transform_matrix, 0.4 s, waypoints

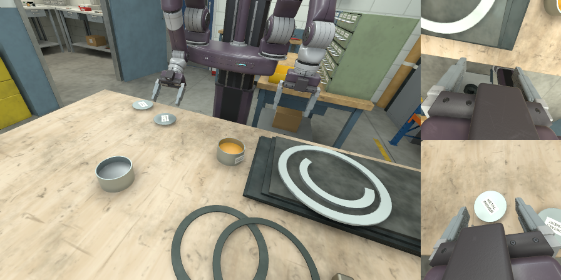R 401 -171 76, 76 8 -64, 10 -99 0, 94. L 381 308 151, 0 0 -100, 0 -100 0, 94. Camera 1042 234 434, -77 -23 -59, -35 93 8
right matrix: 0.637 0.105 0.763 0.401 0.067 -0.995 0.080 -0.171 0.768 0.000 -0.641 0.076; gripper: 0.094
left matrix: 1.000 0.000 -0.001 0.381 0.000 -1.000 -0.004 0.308 -0.001 0.004 -1.000 0.151; gripper: 0.094

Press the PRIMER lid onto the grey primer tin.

right matrix: 0.637 0.104 0.764 0.398 0.072 -0.995 0.075 -0.171 0.767 0.007 -0.641 0.072
left matrix: 1.000 0.000 -0.001 0.380 0.000 -1.000 -0.005 0.308 -0.001 0.005 -1.000 0.151
